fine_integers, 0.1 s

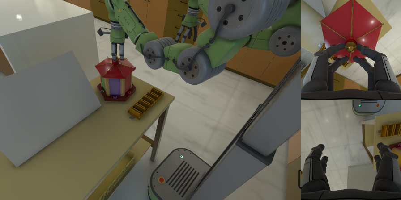R 434 -260 1064, 0 0 -100, 0 100 0, 126, tips 18 -74 147, 18 74 147, -18 74 147, -18 -74 147. L 589 112 1024, 0 0 -100, 72 -70 0, 25, tips 18 20 147, 18 -22 147, -18 -13 145, -18 14 144. Base. Camera -18 605 1480, 43 -58 -69, -74 -67 10
43350,-25960,106395,1,-31397,-12,12610,1842,-7385,14667,1842,7366,14673,-1842,7366,14673,-1842,-7366,14673,58862,11201,102356,28912,12209,15,2533,1828,1971,14679,1842,-2162,14681,-1842,-1279,14477,-1842,1414,14448,0,0,0

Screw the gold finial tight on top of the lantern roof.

43368,-25965,106395,-1,-31408,5,12610,1842,-7381,14669,1842,7362,14675,-1842,7362,14675,-1842,-7362,14675,58704,11350,102330,29668,10254,-10,2811,1829,2171,14674,1842,-2229,14670,-1842,-1532,14477,-1842,1667,14449,-2,0,1
